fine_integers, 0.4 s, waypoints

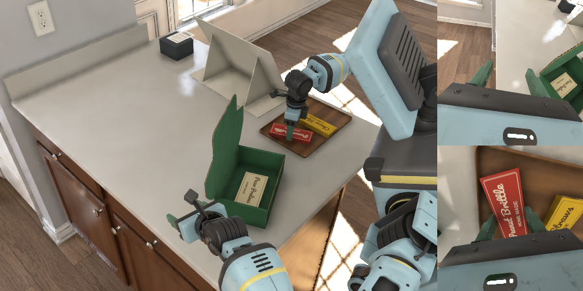R 477 -242 22, 0 0 -100, 13 -99 0, 59. L 550 348 164, 77 -40 -50, -46 -89 0, 70. Base. Camera 159 885 969, 36 -66 -66, -88 -48 0
47665,-24234,2215,31340,1991,-11,5946,55042,34759,16382,24642,-6089,14165,7044,0,0,0

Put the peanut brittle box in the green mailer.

47668,-23933,5016,31343,1986,-10,4952,55119,34742,16365,24646,-6089,14161,7044,7,11,1
